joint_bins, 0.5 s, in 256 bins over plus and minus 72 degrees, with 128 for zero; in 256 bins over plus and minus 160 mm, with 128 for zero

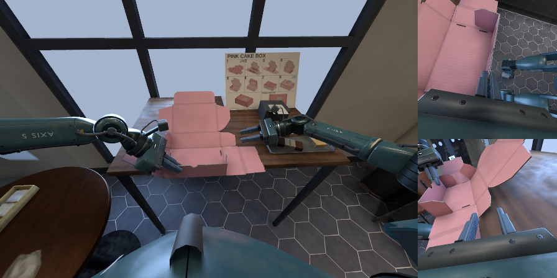R joints 64 57 -78 78 -30 54 -90, 540 -203 878, 20 91 -37, 98 -22 -1, 42. L joints 101 49 -111 118 -67 43 -37, 389 61 899, -3 -61 -79, -100 4 0, 3. Torso joints 328. Base. Head -6 42. Camera 113 -9 1263, 74 -8 -67, -11 -99 0

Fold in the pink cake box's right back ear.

130 127 122 143 126 112 134 98 128 128 128 128 128 128 128 0 128 128 128 128 128 128
